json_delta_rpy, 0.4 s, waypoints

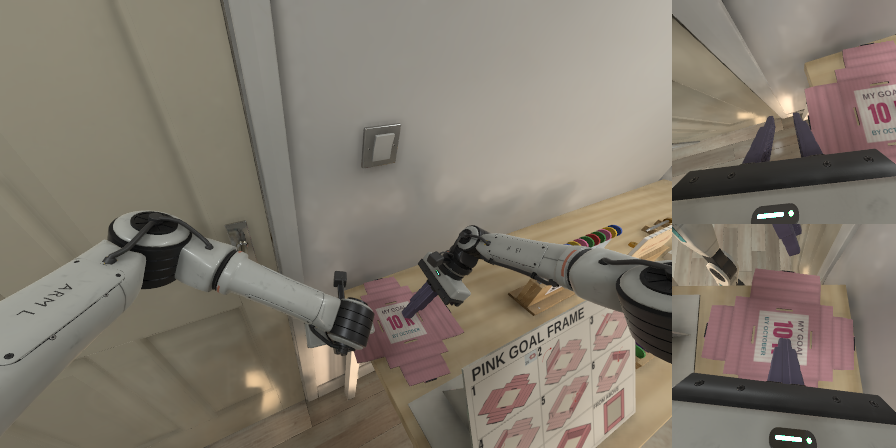R 558 -114 29, -17 42 -89, 93 37 0, 0. L 467 85 38, 41 23 -88, 42 -91 -4, 35. Base. Camera 156 15 610, 79 14 -60, 17 -99 0

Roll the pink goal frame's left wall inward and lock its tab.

{"right": {"position": {"x": -1.5, "y": 1.6, "z": -14.8}, "rotation": {"roll": 0.2, "pitch": 0.1, "yaw": 0.0}}, "left": {"position": {"x": -6.1, "y": 12.4, "z": -0.7}, "rotation": {"roll": 0.3, "pitch": 0.2, "yaw": 0.3}}}
